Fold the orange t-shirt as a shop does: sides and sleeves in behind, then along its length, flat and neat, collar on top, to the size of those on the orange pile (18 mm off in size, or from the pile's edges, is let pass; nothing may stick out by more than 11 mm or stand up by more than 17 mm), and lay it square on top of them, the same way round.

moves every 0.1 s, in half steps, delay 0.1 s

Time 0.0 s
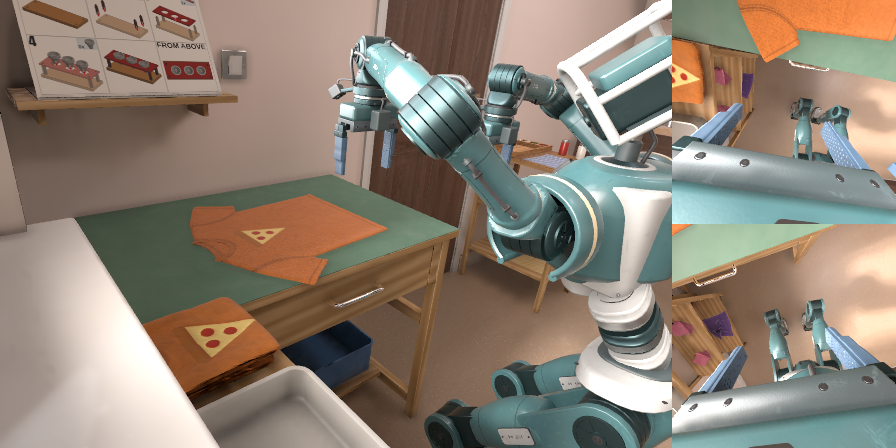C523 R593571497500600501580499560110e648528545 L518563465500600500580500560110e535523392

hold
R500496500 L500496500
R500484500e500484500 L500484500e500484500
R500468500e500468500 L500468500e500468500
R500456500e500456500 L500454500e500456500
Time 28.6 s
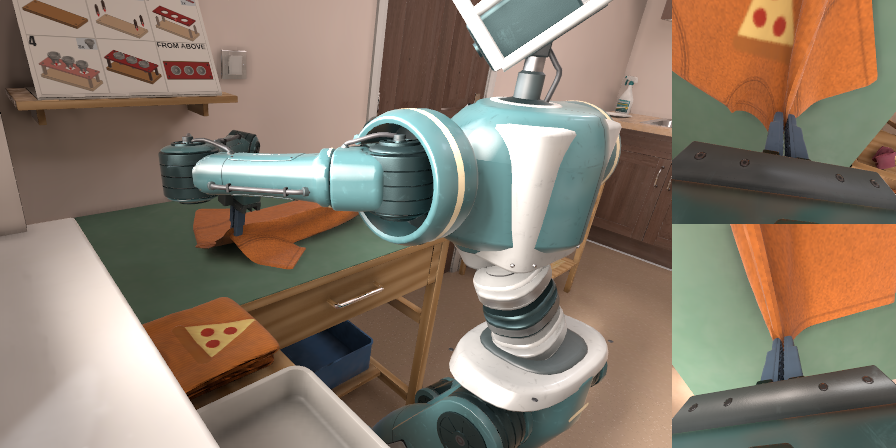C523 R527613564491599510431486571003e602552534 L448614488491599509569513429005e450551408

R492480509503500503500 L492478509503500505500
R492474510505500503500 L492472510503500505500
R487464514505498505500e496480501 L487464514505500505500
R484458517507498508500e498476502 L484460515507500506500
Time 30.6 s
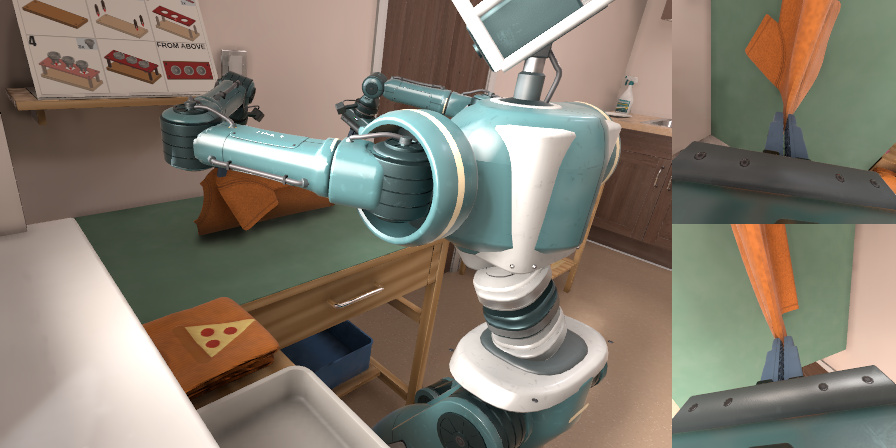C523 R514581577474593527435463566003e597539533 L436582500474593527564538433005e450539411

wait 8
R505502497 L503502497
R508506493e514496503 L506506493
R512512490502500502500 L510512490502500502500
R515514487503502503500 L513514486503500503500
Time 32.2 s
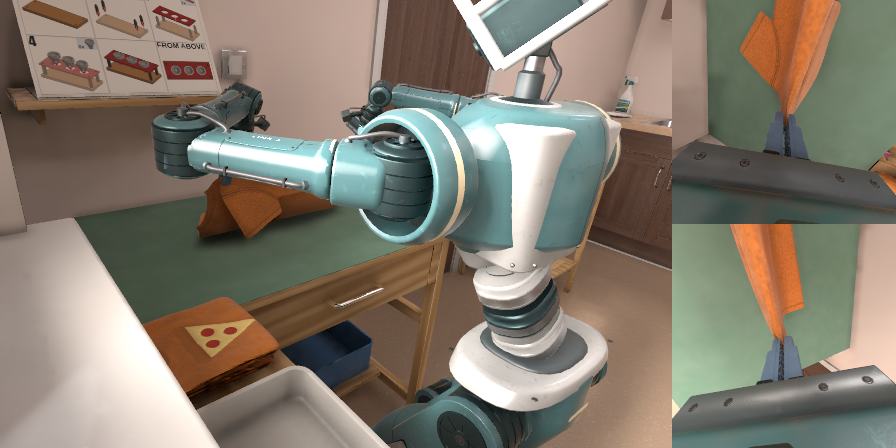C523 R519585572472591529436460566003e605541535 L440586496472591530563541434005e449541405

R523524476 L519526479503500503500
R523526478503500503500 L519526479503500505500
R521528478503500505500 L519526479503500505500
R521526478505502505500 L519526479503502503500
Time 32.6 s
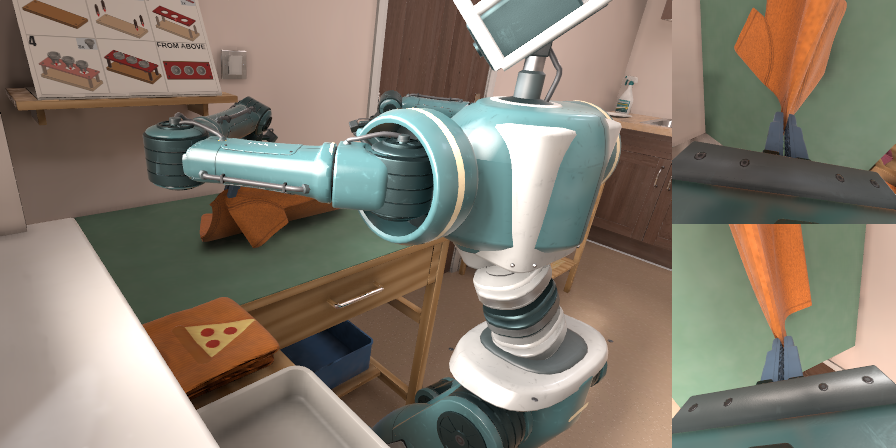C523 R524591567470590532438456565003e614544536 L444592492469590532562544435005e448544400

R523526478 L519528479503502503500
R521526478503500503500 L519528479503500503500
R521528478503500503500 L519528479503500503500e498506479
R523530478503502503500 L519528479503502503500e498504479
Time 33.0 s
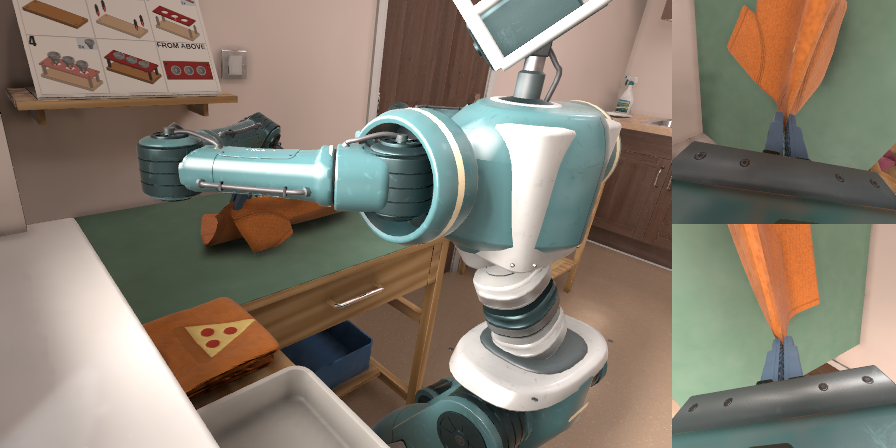C523 R528596562467588535440452564003e620547535 L448598487467588535560548436005e447546396

R521528480503502503500 L516528481503502505500
R521530480503502503500 L516530481503500505500
R521528480505500503500 L516530481503500503500
R521530478503500503500e526508495 L516530481503502503500
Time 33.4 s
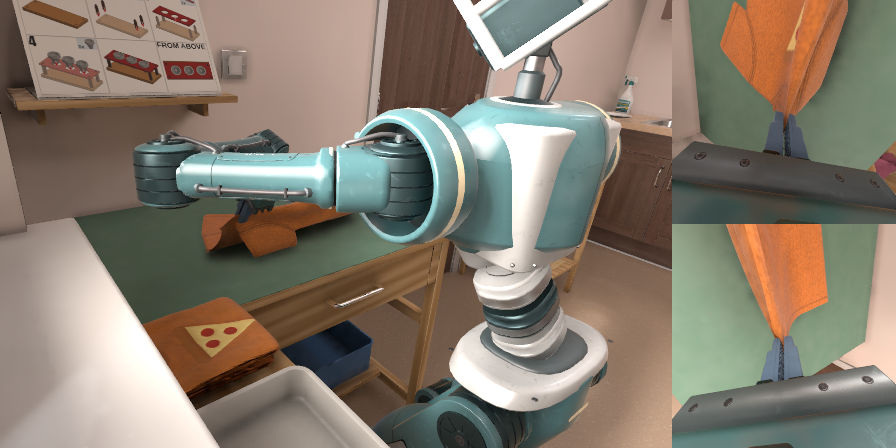C523 R532603557466586537442449564003e626549535 L452604483465586537558551437005e447548392

R521532478503502503500e519506496 L518530483503502503500
R521530480503502503500 L518530483503500505500
R518528481503500503500 L514528484503500505500
R515522487503500503500 L511522486
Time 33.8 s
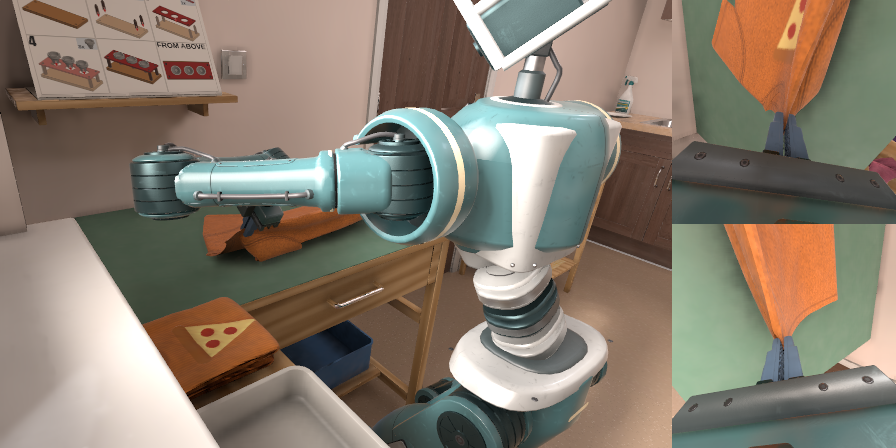C523 R537609552464584540443447563003e630552534 L456610479464584539557554438005e447551390

R510518490 L508518490502500500500
R508512493502502502500 L506512493502500500500
R505506497 L503506497
R502502498
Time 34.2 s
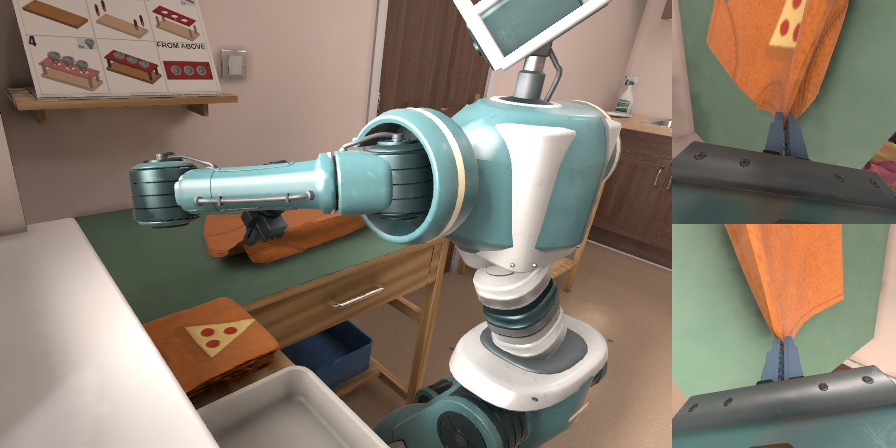C523 R539613550463583541444445562003e633554533 L458614477463583541556555439005e447553388

hold
hold
hold
hold
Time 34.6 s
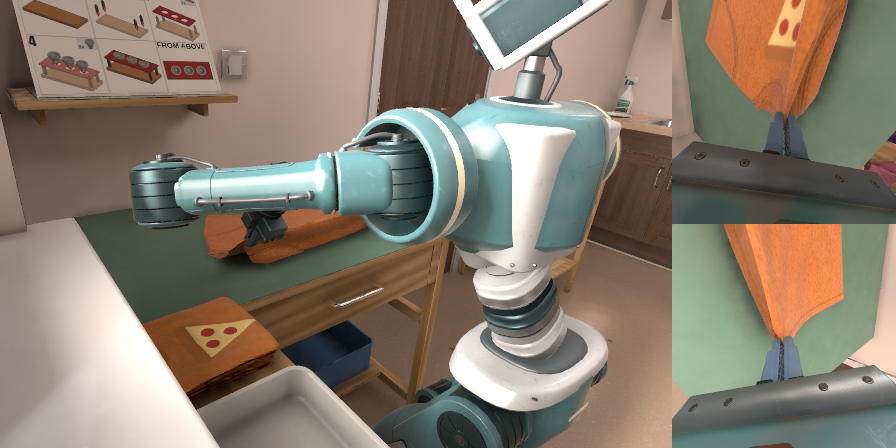C523 R540613550463583541445444562003e633554533 L458614477463583541556555439005e447553388

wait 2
R502502498 L502502498
R505506495 L505506495
R510512492 L508512491502502502500
R513514488502500500500 L509514488
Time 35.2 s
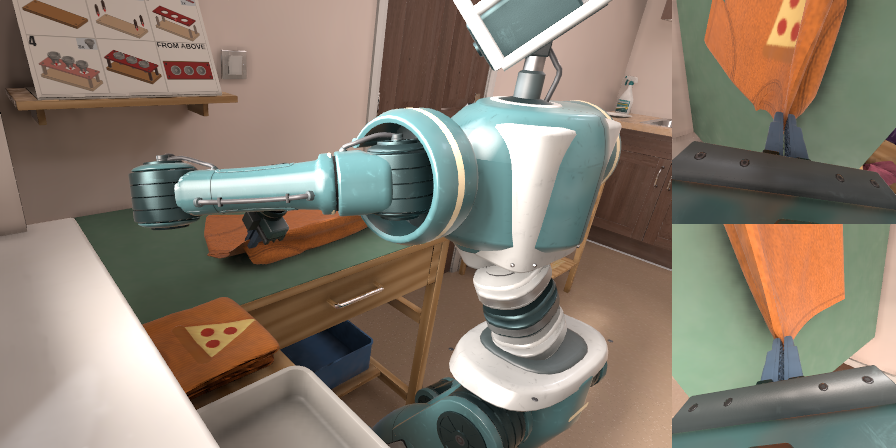C523 R540614549463583541445444562003e634554533 L459615476463583541556556438005e447554388

R516516485 L511516486
R518520483 L514520484
R518520481502502500500 L516522483500502502500
R519520479 L516518483502502502500
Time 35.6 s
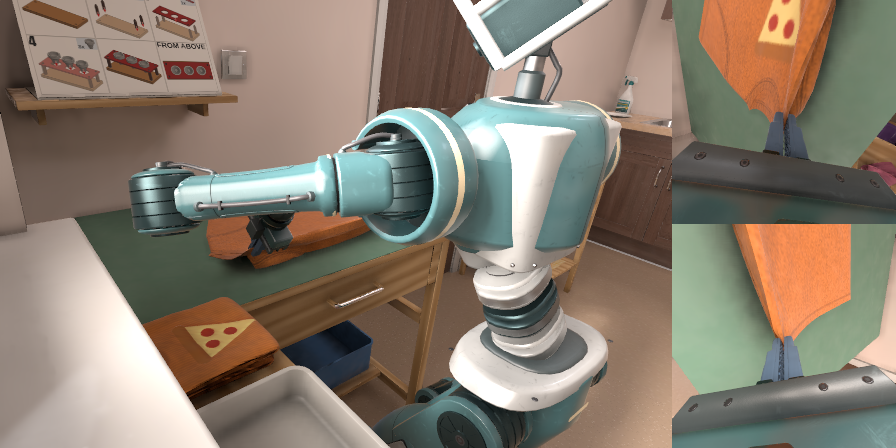C523 R544618546462583542445444562003e636556532 L462619473462583542555557438005e448555386

R519518479 L516516481
R520516482 L516516483
R520514482 L516516483500502500500
R518514481 L516514483
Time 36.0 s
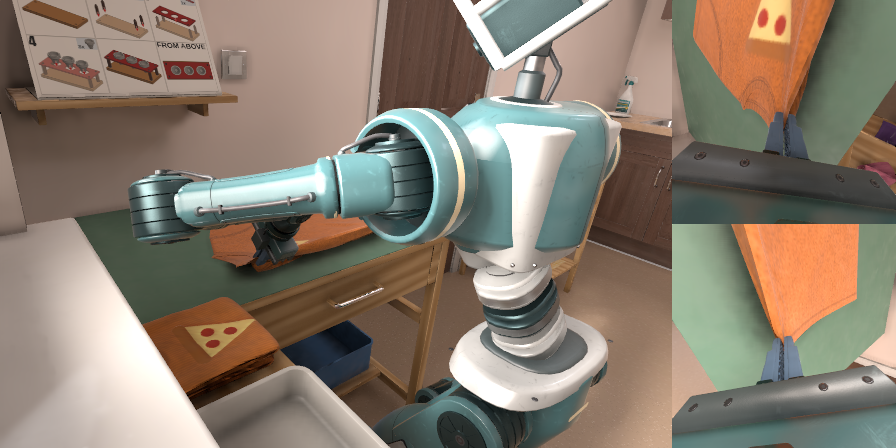C523 R548621542463582543446443562003e639557531 L465622469462582543554557438005e448558384

R519514479502502500500 L516514483
R518512481 L514514483
R516510483 L514510484
R513508486 L511506486
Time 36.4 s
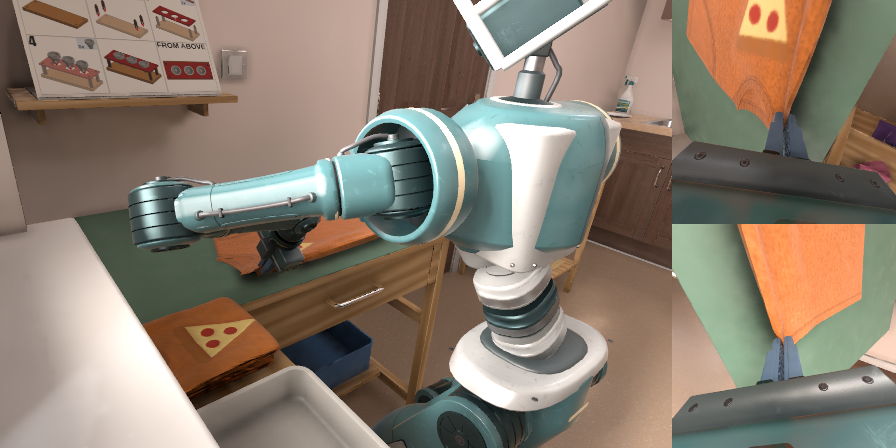C523 R552624537463582544446443562003e642559529 L469625466463582543553557438005e449559383

R510506490 L508506490
R508504493 L506506493
R503502497
hold
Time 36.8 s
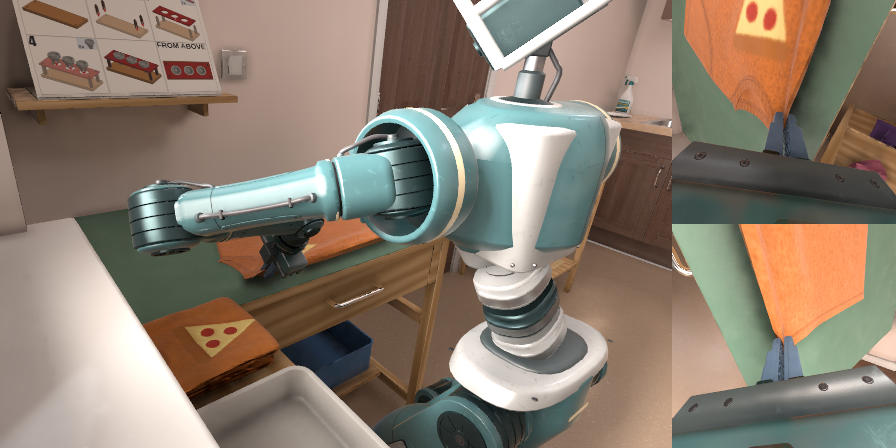C523 R553625535463582544446443562003e643559529 L470626464463582543553557438005e449560382

hold
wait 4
R502500498500502502519 L500498500502502500517
hold
hold
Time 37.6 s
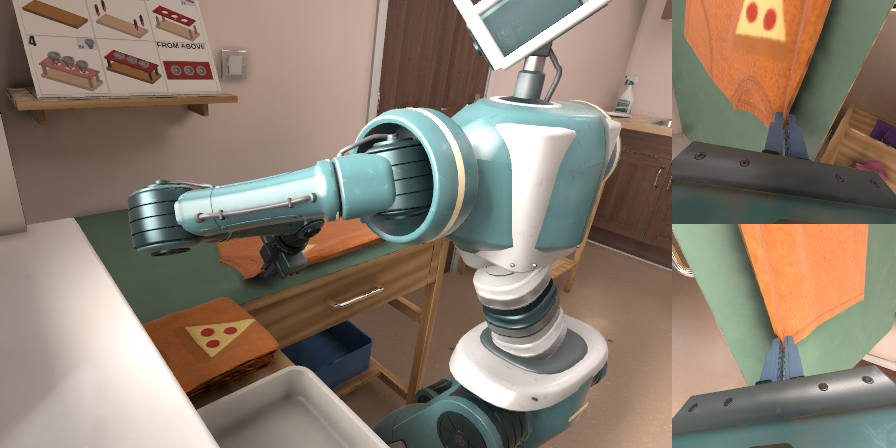C523 R553625535463582544447443562010e644560528 L470626464463582544553558438009e449560381

hold
R503498497 L503498497
R506496491 L506496491
R511492488 L511492488
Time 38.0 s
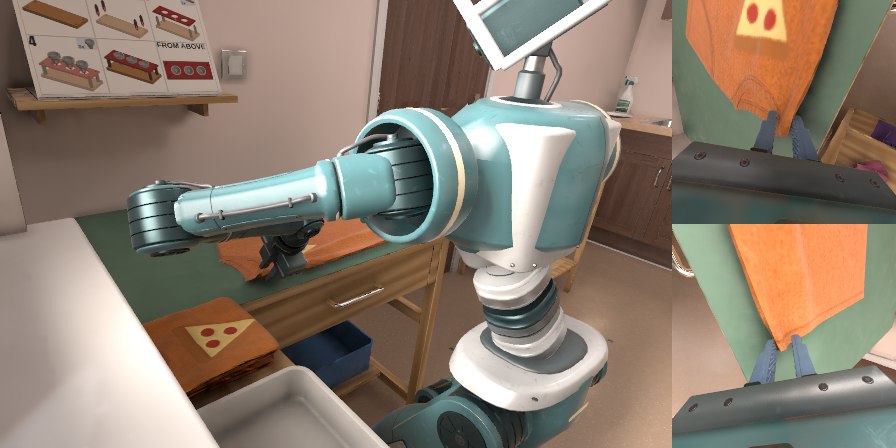C523 R554625535463582544447442562022e644560528 L470626464463582544553558438022e449560381

R514490484 L514488484
R514484483 L514484483
R514478483 L514478483e499488494
R511472488498500500500 L511474486498500500500e497484495
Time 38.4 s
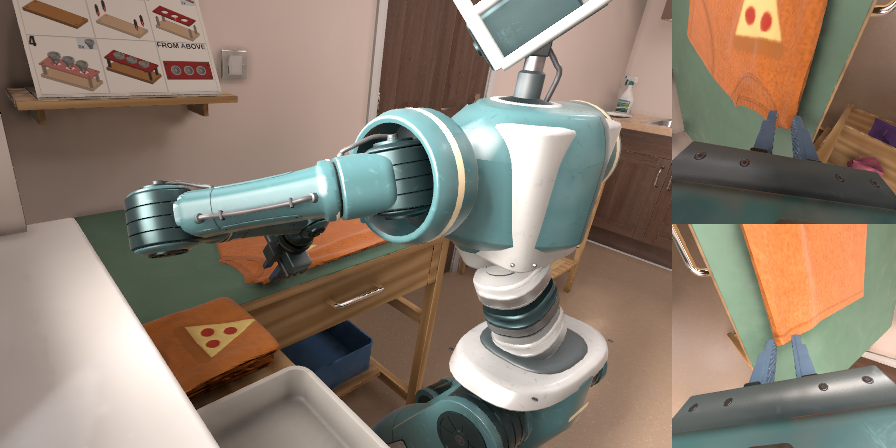C523 R556623532463582544447442562022e646559527 L473624461463582544553558438022e449559379

R508470493497500497500 L508472491497500497500e498482500
R505466497491500492500 L503466495491500494500
R500464498486500489500 L502462498486500489500
R500464498484500488500 L502464498486500487500
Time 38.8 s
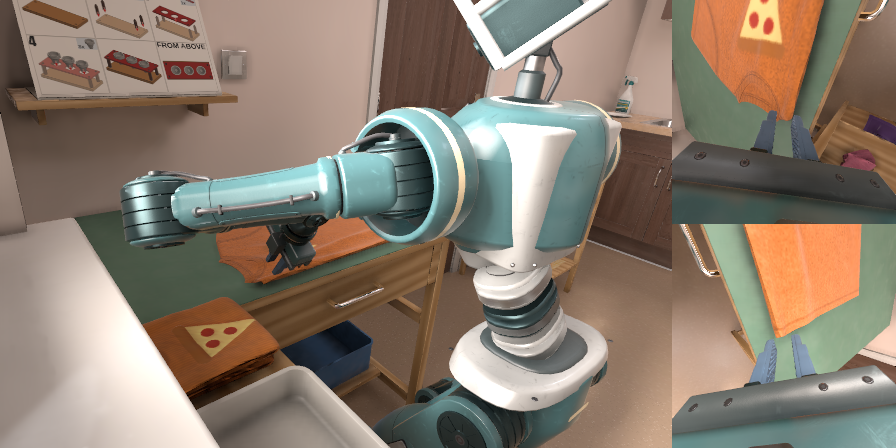C523 R558617530465584541446446564022e648555527 L475617458464584542554555436022e448555378

R500466498488500489500 L502468500488500489500
R500474498491498492500 L500474500490500492500
R500482500493500494500e495484505 L500480500493500494500
R500490502 L500490500
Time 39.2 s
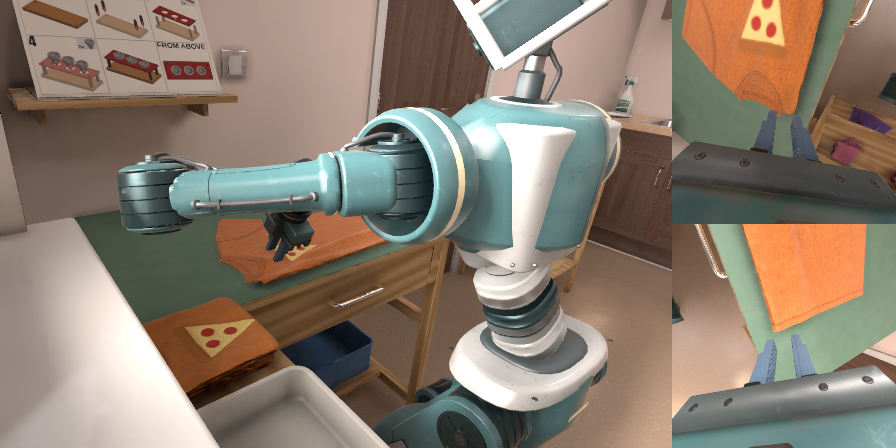C523 R558610529471590533442456568022e646552529 L475610458471590534558544432022e448551379

R500496500
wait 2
L500500500
hold
B504500500
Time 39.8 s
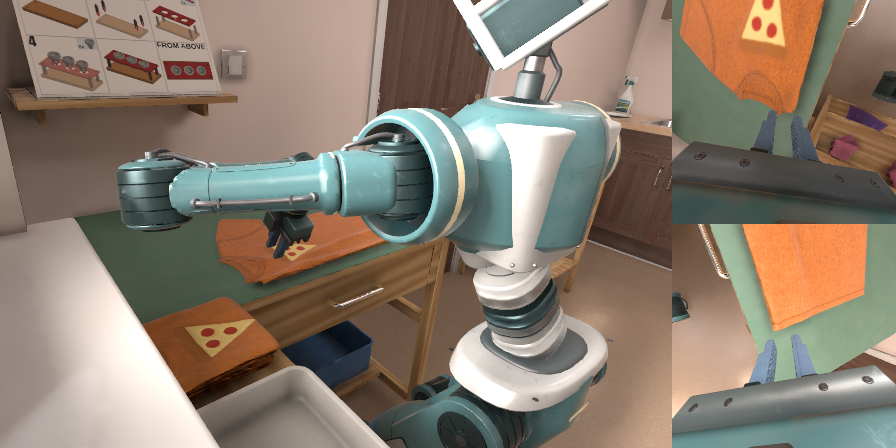C523 R558608529472591532442458569022e646550529 L475609458472590533558543431022e448550380

B516500500
B532500500
B545500500
B553500501
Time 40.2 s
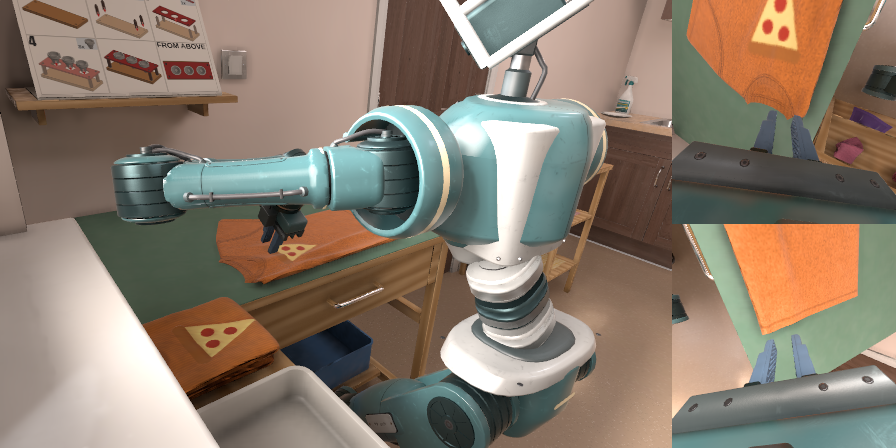C523 R553608536472590532442457569022e642550534 L470609465472590533558543431022e444550384

B553500501
B547500500
B534500500
R500498498 B517500500
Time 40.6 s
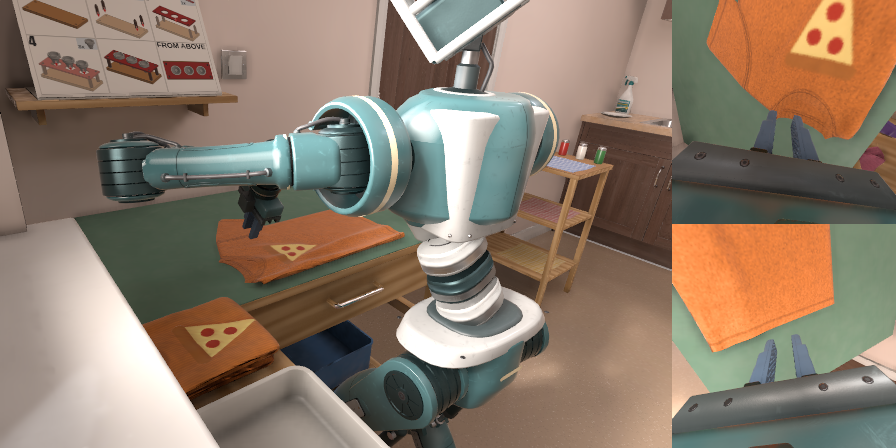C523 R540609554472591532442458569022e629550551 L457609482472590533558543431022e431550402

hold
hold
hold
hold
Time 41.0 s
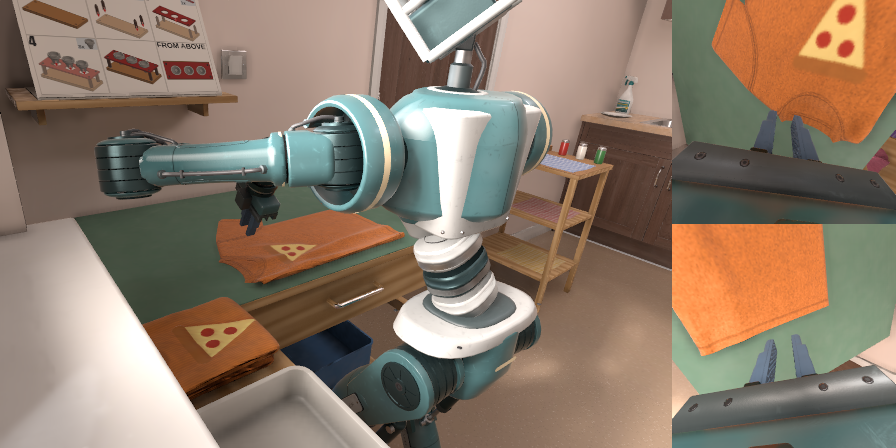C523 R539608555472591532442458569022e626550555 L456609484472590533558543431022e428550405

hold
hold
R495498505497500497528 L495498505497500497528
R487494512493500494500 L488494510493500494500
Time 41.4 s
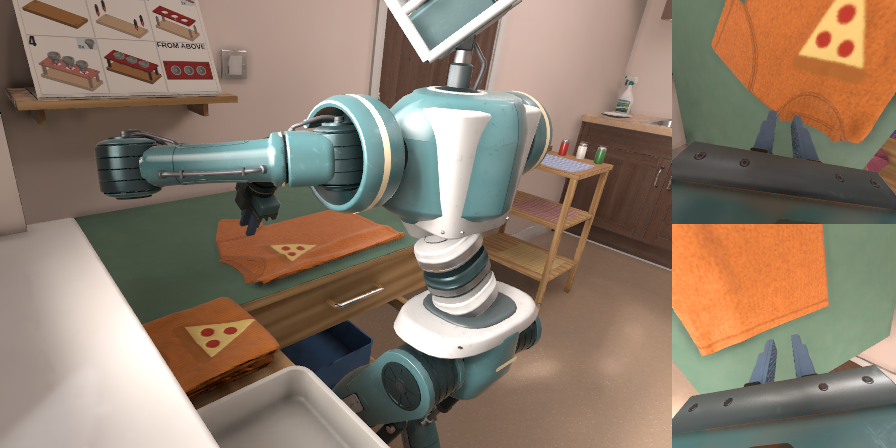C523 R539608555472591532441458569024e626550555 L456609484472590532559543431022e428550405

R480490516490500492500 L480490518490500492500
R475486521486500489500 L475486523486500489500
R467482528483500484500 L467482528481500484500
R462480533479500481500 L462478533478500481500
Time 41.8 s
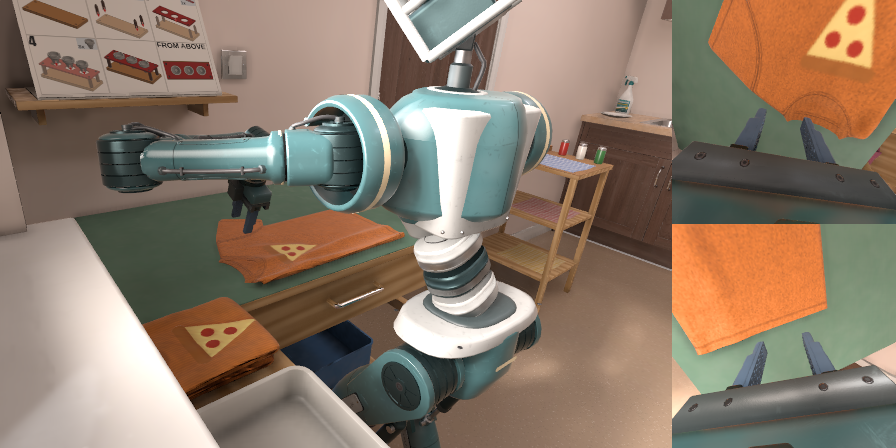C523 R534606559479595524439468573050e621549557 L451607488479595524561532428050e428549408

R460478534478498481500 L460478534478500481500
R460478534478498481500 L462478535478500481500
R465480529481500484500 L467482530481500484500
R470484526484500486500 L472484527484500486500
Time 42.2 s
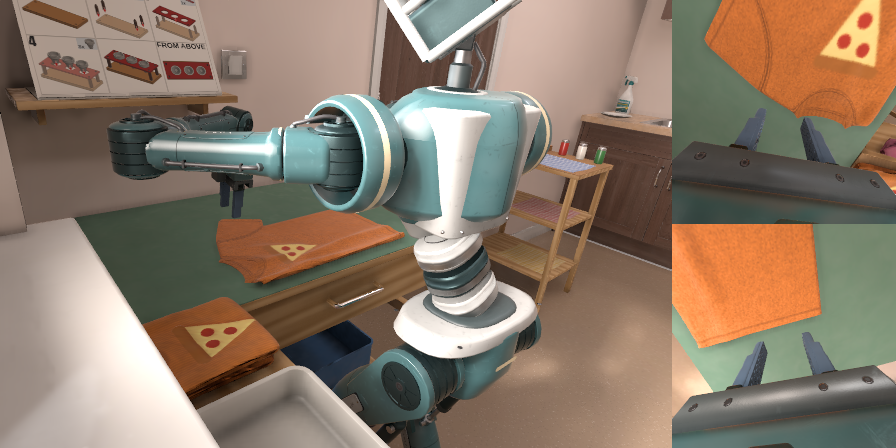C523 R526602567493599508435489575050e606547560 L442602495493599508564511424050e427546417

R479488520488500491500 L478488518488500489500
R485492513491500494500 L485492513491498492500
R492496507 L492496507
R498498502500500498500
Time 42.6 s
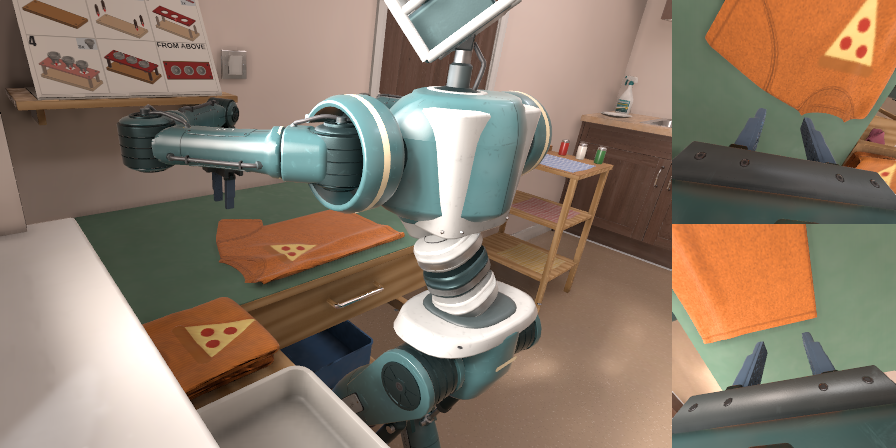C523 R522599570499600500435500576050e596546561 L438600499500600500565500424050e428545424

hold
hold
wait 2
R500510500 L500508500
R500520500 L500520498
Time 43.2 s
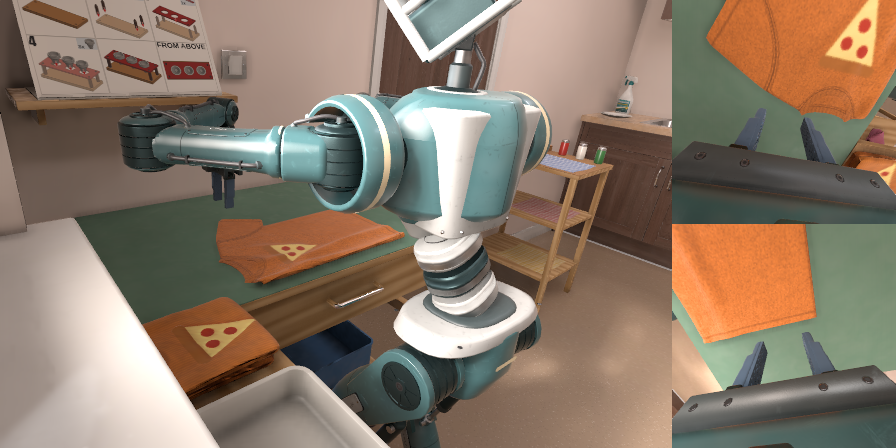C523 R522599570500600500435500576050e596546561 L438600499500600500565500424050e428545425

R502532500 L502532498
R502542498e502512498 L504542499e500510502
R502554498e502518498 L504552499
R502562498e500522498 L505560497
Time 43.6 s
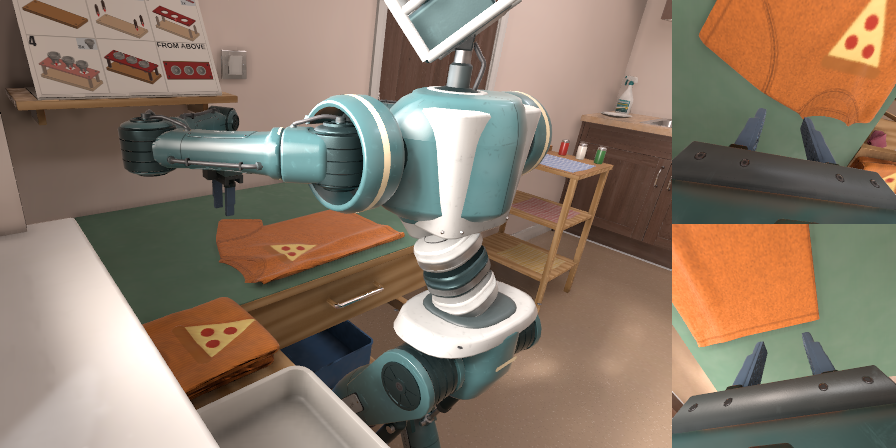C523 R522605570500600500435500576050e596548561 L439606499500600500565500424050e428547425

R502566498 L505566497
R502564498 L505566497
R502556498 L503556497
R502546498 L503546497
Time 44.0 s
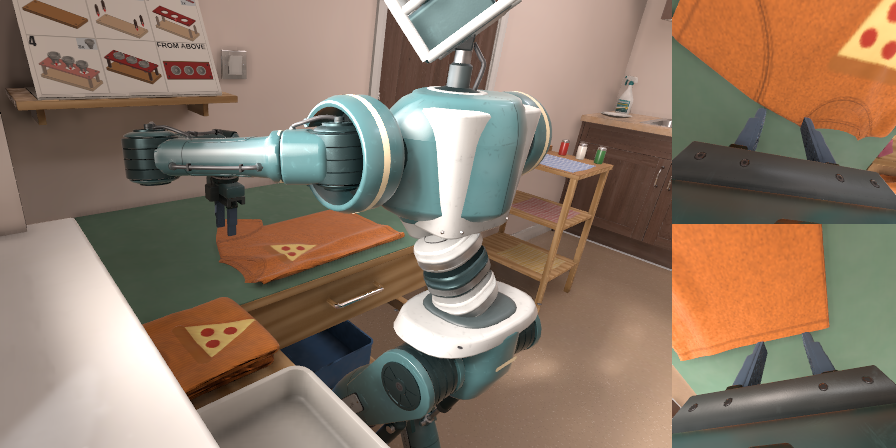C523 R522619570500600500435500576050e596553561 L440619498500600500565500424050e429552425

R502534498 L502534498
R502524498 L502524498500502500500
R500514500 L500514500
hold
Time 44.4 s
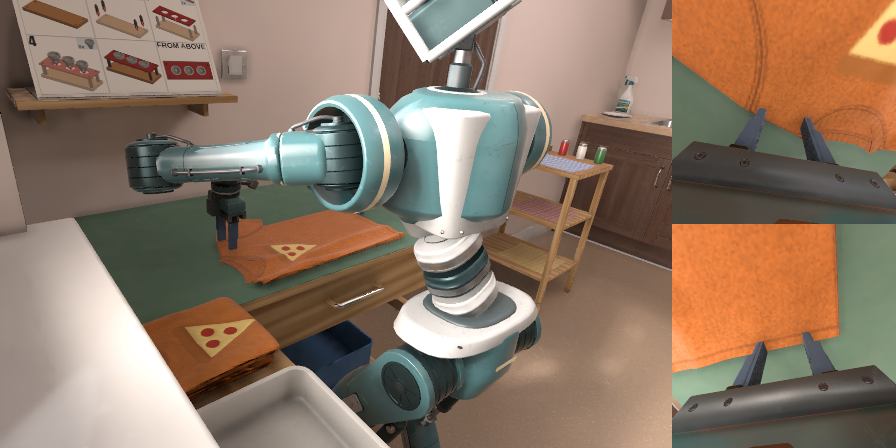C523 R523627570500600500435500576050e595557560 L440627497500600500565500424050e429556425

R500500500 L500500500
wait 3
L500500500
R500504500 L500504500
R500506500 L500506500
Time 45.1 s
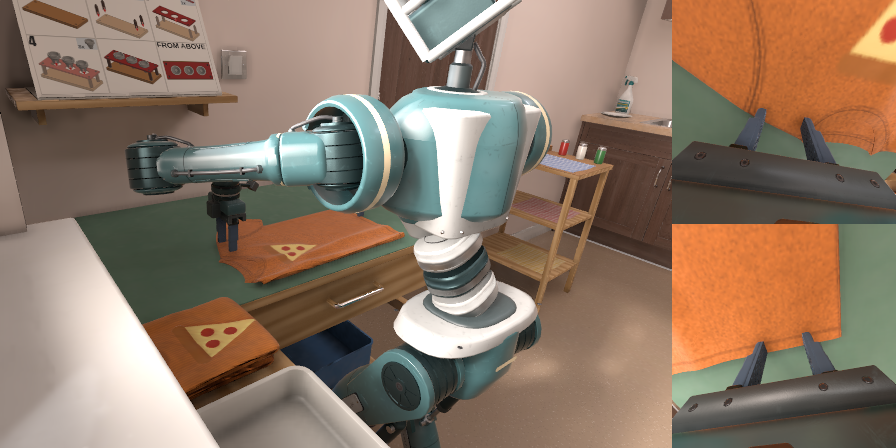C523 R523627570500600500435500576050e595557560 L440628497500600500565500424050e429556425

R500508500 L500508500
R500506500 L500508500
R500508500 L500508500
R500508500 L500508500
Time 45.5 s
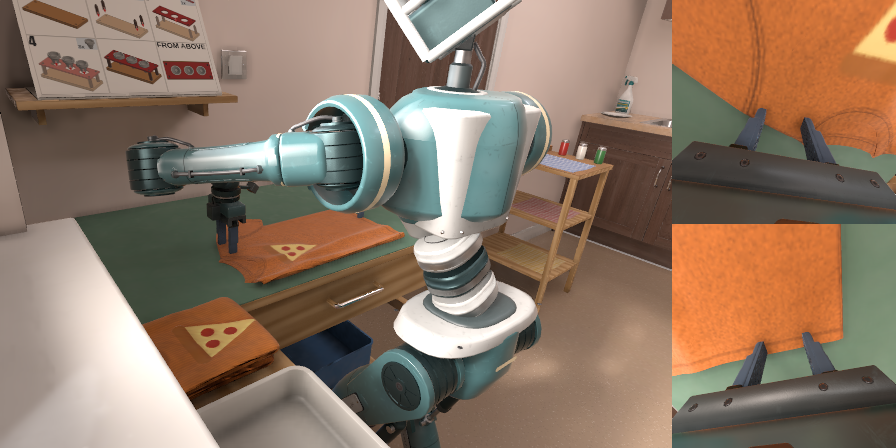C523 R523629570500600500435500576050e595558560 L440630497500600500565500424050e429557425

R500508500 L500508500
R500506500 L500506500
R500508500 L500508500
hold
hold
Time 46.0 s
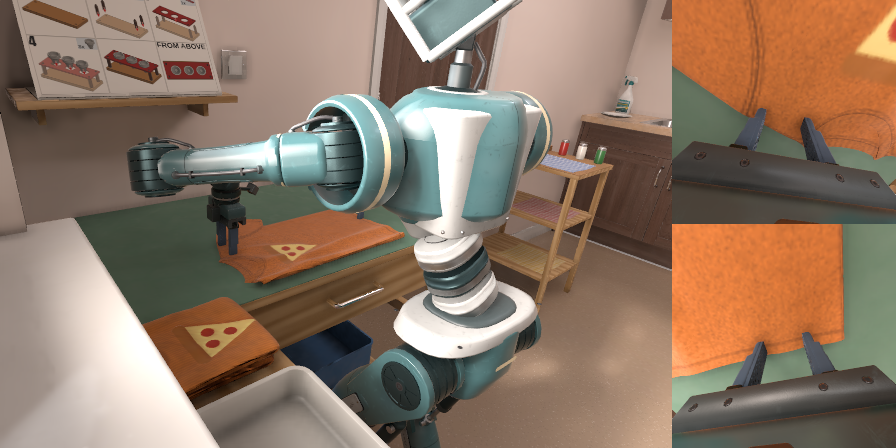C523 R523630570500600500435500576051e595558560 L440630497500600500565500424050e429557426

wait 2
R500506500500502500490 L500508500500500500490
R500508500500502500490 L500508500500500500490
R500508500500500500490 L500506500500500500490
R500506500498500500490 L500506500498498500490
